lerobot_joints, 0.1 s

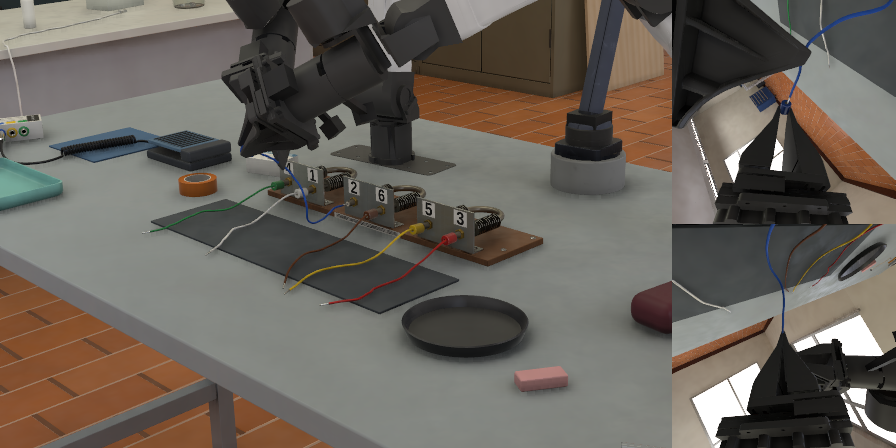R joints 8 -11 135 4 66 5, 407 -178 923, 66 51 -56, -39 86 33, 0. L joints 41 38 74 7 72 44, 466 -168 955, 41 -78 -47, 34 61 -71, 11. Camera 1302 758 1293, -68 -65 -33, -68 73 -4
{"right_j1.pos": 7.7, "right_j2.pos": -10.8, "right_j3.pos": 134.8, "right_j4.pos": 3.6, "right_j5.pos": 65.5, "right_j6.pos": 5.4, "right_grip.pos": 0, "left_j1.pos": 41.4, "left_j2.pos": 38.3, "left_j3.pos": 74.2, "left_j4.pos": 7.1, "left_j5.pos": 71.8, "left_j6.pos": 43.8, "left_grip.pos": 14}

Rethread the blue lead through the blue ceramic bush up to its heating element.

{"right_j1.pos": 7.7, "right_j2.pos": -10.8, "right_j3.pos": 134.8, "right_j4.pos": 3.6, "right_j5.pos": 66.2, "right_j6.pos": 5.4, "right_grip.pos": 0, "left_j1.pos": 41.4, "left_j2.pos": 38.3, "left_j3.pos": 74.2, "left_j4.pos": 7.1, "left_j5.pos": 71.1, "left_j6.pos": 43.5, "left_grip.pos": 11}
